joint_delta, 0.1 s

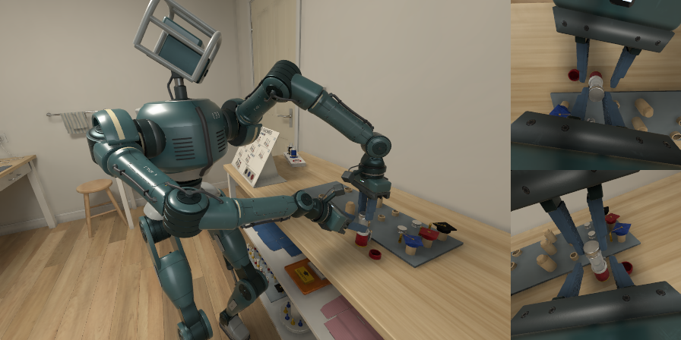R joints 69 -7 -97 68 -153 23 -127, 506 271 81, 44 77 -45, 86 -51 -3, 48. L joints 120 -17 147 85 -132 -53 -162, 520 293 112, 0 -1 -100, -83 55 0, 26. Torso joints 359. Base. Camera 750 -343 484, -70 62 -34, 68 74 -5

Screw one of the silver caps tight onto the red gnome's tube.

R576557427553596382462500 L486503503497507512496490
